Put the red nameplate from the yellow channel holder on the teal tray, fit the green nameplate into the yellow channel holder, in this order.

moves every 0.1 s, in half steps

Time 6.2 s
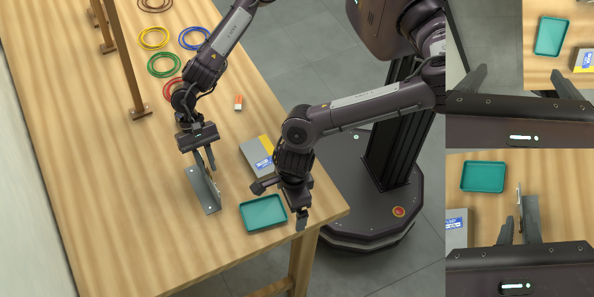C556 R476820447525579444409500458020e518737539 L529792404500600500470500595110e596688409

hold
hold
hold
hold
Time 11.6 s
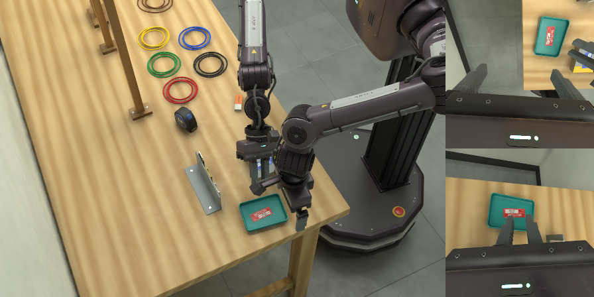C556 R511818433501574433414467461020e512736549 L529792404500600500470500595110e596688409

R422454555508500480500
R417468559508500480500
R417476559508500480500
R418480561509498482500
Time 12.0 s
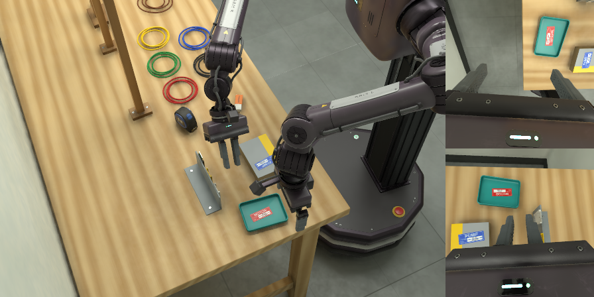C556 R490810447514578439410484459020e508731557 L528792404500600500470500595110e596688409

R418482561509498482500
R418488561509500482500
R424492554509500482500
R449508537506500487500
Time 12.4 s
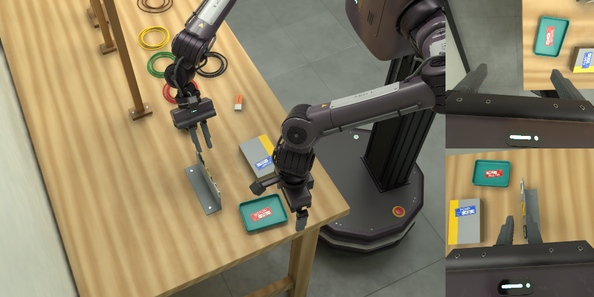C556 R472808459525579443409499458020e509729554 L528792404500600500470500595110e597688409

R479524518
R499520509
R502506506
hold
